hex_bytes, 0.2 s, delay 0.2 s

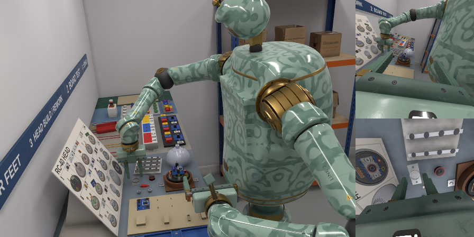R -223 685 1123, 1 100 1, 99 -1 13, 41. L 47 510 790, -13 1 99, 99 0 13, 110. Base. Camera 718, -3 37 93, 100 7 0

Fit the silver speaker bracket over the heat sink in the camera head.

804805801800817801A08800800800800800800000800800800
